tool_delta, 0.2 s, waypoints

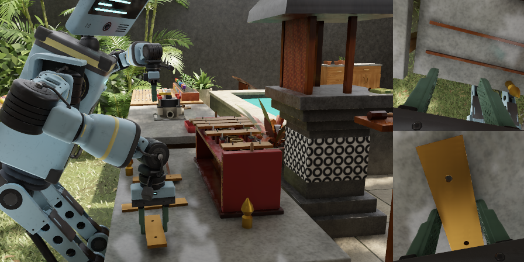R -117 470 938, 0 100 1, -98 0 -20, 48. L -195 226 1728, 0 100 0, 14 0 -99, 54. Base. Camera 506, 0 22 98, 100 1 0

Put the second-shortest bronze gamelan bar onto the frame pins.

R483475453501500484490 L500499501499500500499 B500500500
